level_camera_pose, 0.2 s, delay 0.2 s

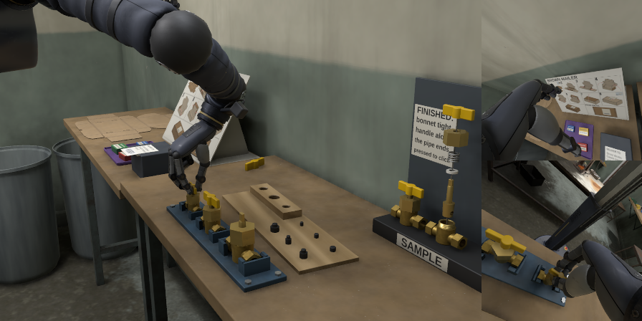R -113 377 1030, 4 100 0, -93 3 -38, 4, tips 16 35 125, 23 54 125, 5 53 124, -10 44 54, -23 43 48. L -216 21 1492, 0 100 0, -48 0 -88, 96, tips 15 12 123, 21 -106 124, 4 -106 125, -13 -107 122, -28 -104 102. Base. Camera 448, -1 30 95, 100 3 0
R472594507504600500407503462004t500500500i500500500m500500500r500500500l500500500 L446505623500600500452500412096t500500500i500500500m500500500r500500500l500500500 B500500500

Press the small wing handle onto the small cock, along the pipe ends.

R472593507504600500407504462000t498504499i500498499m500499499r500498505l501498505
